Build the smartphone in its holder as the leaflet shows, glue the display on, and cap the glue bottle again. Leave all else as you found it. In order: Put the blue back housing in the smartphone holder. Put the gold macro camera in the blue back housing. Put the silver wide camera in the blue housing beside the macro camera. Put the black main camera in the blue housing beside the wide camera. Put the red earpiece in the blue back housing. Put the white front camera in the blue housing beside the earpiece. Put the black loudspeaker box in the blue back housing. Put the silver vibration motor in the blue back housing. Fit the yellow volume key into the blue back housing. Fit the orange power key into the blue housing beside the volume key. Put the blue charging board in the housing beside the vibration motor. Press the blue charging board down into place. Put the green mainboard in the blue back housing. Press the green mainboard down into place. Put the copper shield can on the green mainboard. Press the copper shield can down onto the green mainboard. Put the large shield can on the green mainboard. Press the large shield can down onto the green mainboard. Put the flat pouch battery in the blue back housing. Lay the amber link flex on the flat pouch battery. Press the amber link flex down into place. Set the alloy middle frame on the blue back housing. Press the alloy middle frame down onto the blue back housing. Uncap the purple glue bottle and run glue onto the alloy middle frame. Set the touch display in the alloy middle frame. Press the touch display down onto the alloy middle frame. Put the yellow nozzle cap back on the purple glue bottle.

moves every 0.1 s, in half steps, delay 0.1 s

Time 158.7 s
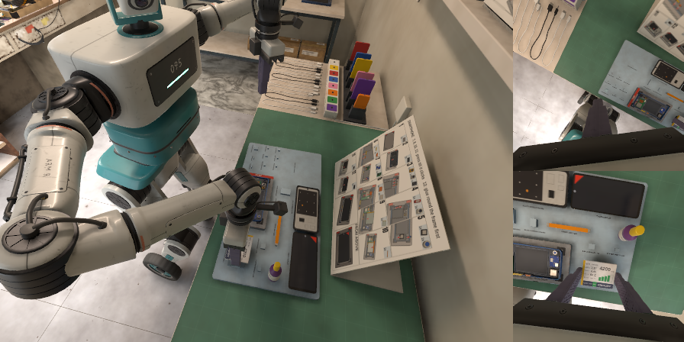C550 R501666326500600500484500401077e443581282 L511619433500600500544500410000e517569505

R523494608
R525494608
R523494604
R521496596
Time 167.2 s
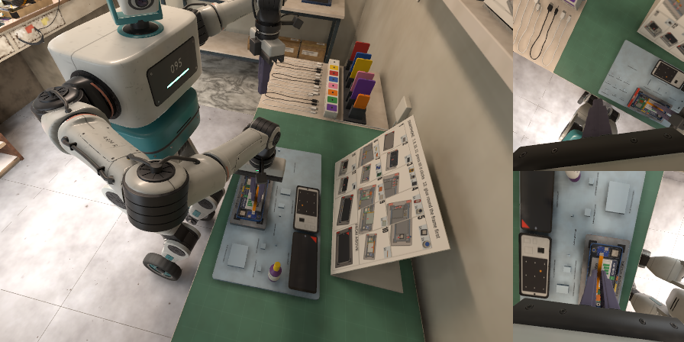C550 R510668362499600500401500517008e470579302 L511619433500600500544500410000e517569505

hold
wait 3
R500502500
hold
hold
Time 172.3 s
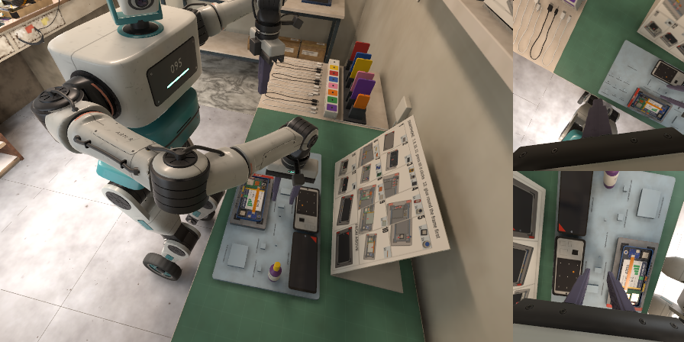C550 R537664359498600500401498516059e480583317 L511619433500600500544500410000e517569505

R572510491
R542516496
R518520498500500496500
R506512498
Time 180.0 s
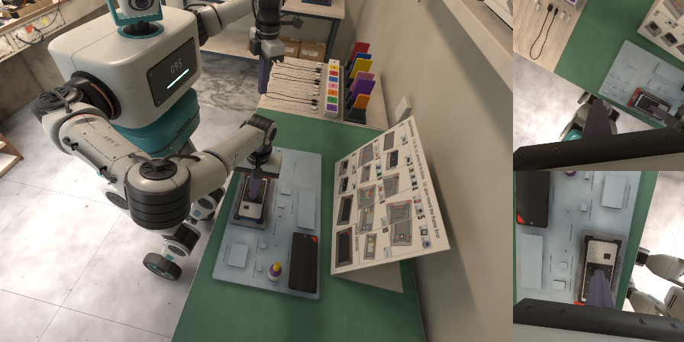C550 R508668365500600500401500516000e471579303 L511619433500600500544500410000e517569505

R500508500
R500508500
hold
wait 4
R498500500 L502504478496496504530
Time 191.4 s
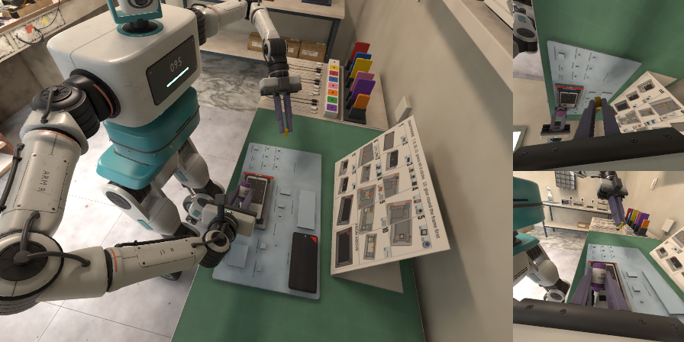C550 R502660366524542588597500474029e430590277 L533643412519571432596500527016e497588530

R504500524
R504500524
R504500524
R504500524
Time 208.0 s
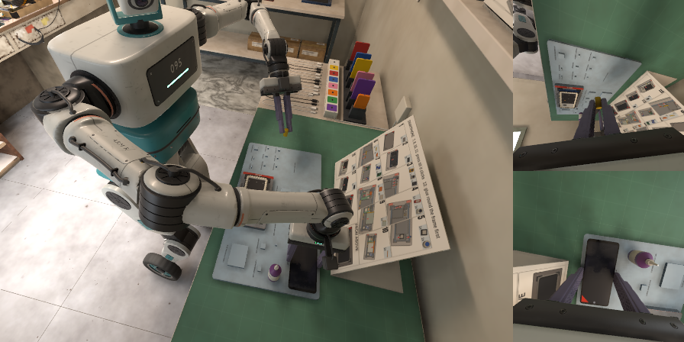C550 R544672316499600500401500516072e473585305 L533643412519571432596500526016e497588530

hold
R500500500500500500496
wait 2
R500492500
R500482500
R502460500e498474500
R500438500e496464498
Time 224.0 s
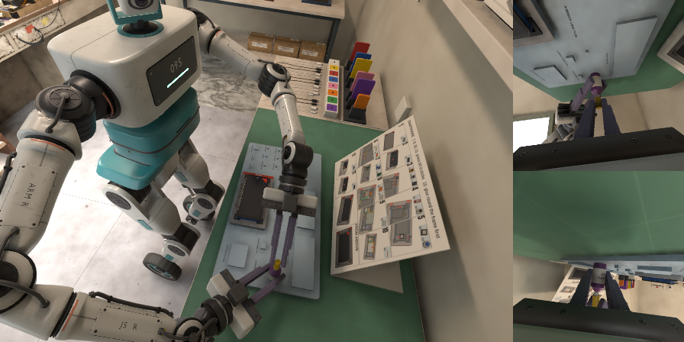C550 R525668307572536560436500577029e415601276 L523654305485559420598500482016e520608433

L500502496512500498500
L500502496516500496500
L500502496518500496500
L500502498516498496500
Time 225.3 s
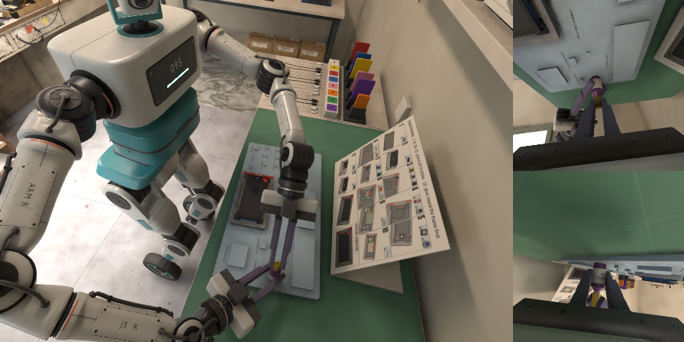C550 R525668308572536560436500577029e415601276 L522655305488570430598500483016e518601426

hold
hold
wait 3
L500506500
R500500500500498500526 L500502500500500500519
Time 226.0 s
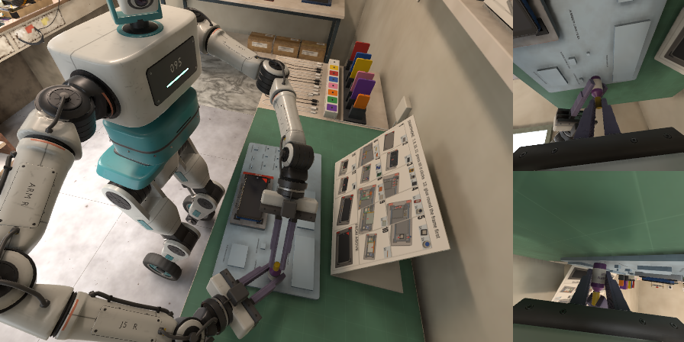C550 R525668308572536560436500577029e415601276 L522655305488570430598500483016e518602426

L500500500
R500500500500500500500
hold
hold
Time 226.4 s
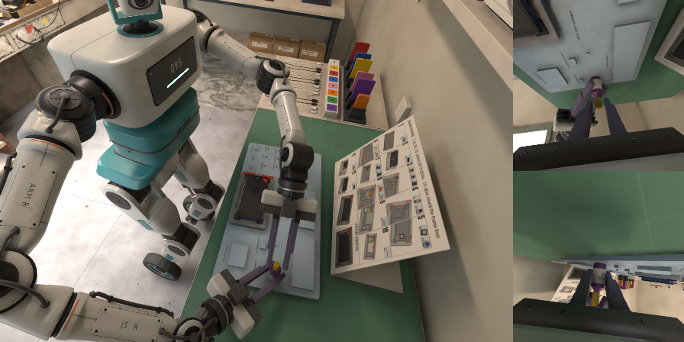C550 R525668308571536560436500576051e415601276 L523655305488570430598500483035e518602426

hold
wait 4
R498500498 L500498502
R486492488 L502486512
R470484476 L506472522
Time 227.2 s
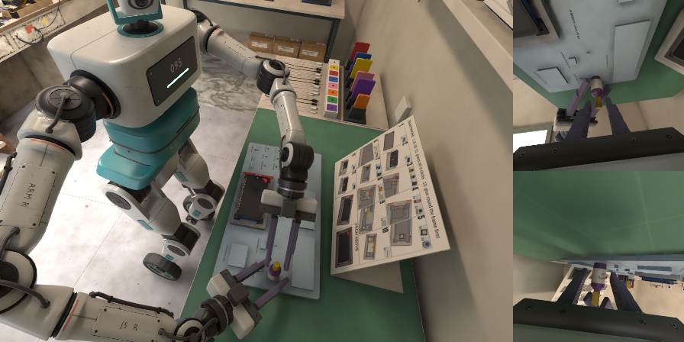C550 R525667307571536560436500577055e414601276 L522655305488570430598500483035e519601427

R460470468 L508454532
R456460466500500500515 L506438536500500500536
R458446466 L506432534
R462440470 L504436528
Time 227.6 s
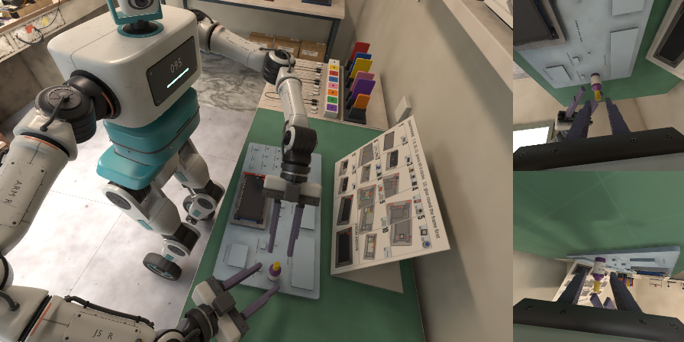C550 R516660300571536560436500577059e404595276 L524643312488570429599499483039e524594436

R472450478 L504452520
R482466486 L504468512
R492484492 L502486506
R498496496 L500496502
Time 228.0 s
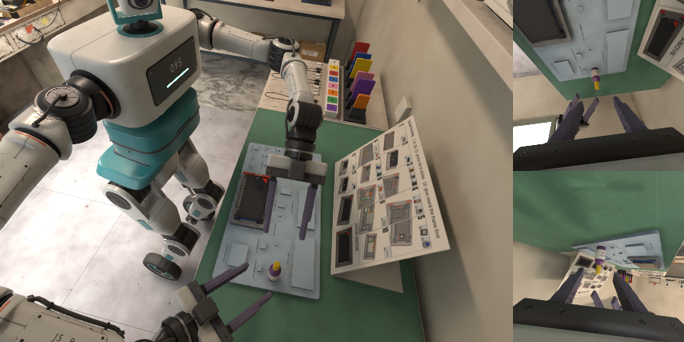C550 R511650295571536560436500577070e398592276 L525634316488570429599500483071e525590439

hold
hold
hold
hold
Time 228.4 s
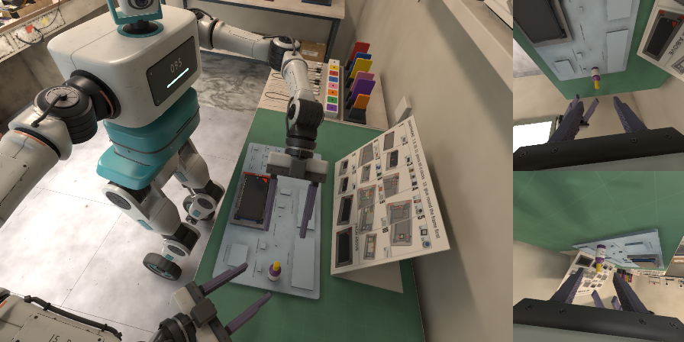C550 R510650295571536560436500577070e399592276 L525634316488570429599500483071e525590439

hold
hold
hold
hold
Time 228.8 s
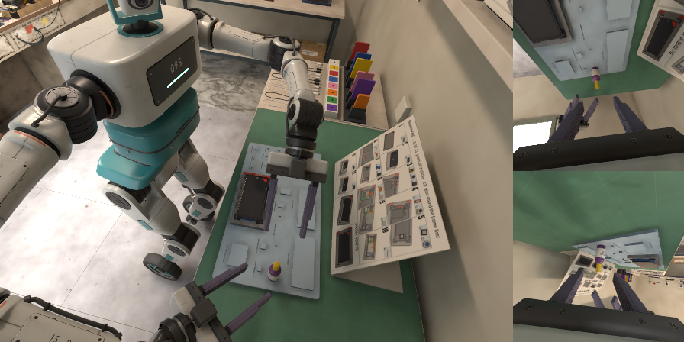C550 R510650295571536560436500577070e399592276 L525634316488570429598500483071e525590439

done
